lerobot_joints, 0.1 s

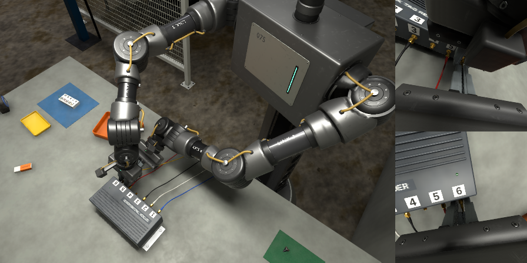R joints 88 5 -115 68 -65 -6 -43, 633 -117 895, 22 -9 -97, 28 -95 16, 15. L joints 58 -14 -100 65 -11 -85 -49, 605 -124 898, 87 12 -48, 27 -93 26, 1. Torso joints 806. Base. Camera 668 384 1786, -34 -48 -81, -82 58 0
{"right_j1.pos": 88.2, "right_j2.pos": 5.2, "right_j3.pos": -115.4, "right_j4.pos": 68.0, "right_j5.pos": -65.0, "right_j6.pos": -6.2, "right_j7.pos": -42.6, "right_grip.pos": 13, "left_j1.pos": 58.5, "left_j2.pos": -13.7, "left_j3.pos": -99.6, "left_j4.pos": 64.6, "left_j5.pos": -10.7, "left_j6.pos": -85.0, "left_j7.pos": -49.1, "left_grip.pos": 1, "t1.pos": 805.9, "forward.pos": 0.0, "left.pos": 0.0, "turn_left.pos": 0.0}

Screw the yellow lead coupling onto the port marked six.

{"right_j1.pos": 88.3, "right_j2.pos": -0.7, "right_j3.pos": -118.5, "right_j4.pos": 64.9, "right_j5.pos": -70.2, "right_j6.pos": -9.5, "right_j7.pos": -39.8, "right_grip.pos": 0, "left_j1.pos": 58.4, "left_j2.pos": -13.9, "left_j3.pos": -99.6, "left_j4.pos": 64.3, "left_j5.pos": -10.7, "left_j6.pos": -84.9, "left_j7.pos": -49.2, "left_grip.pos": 0, "t1.pos": 806.0, "forward.pos": 0.0, "left.pos": 0.0, "turn_left.pos": 0.0}
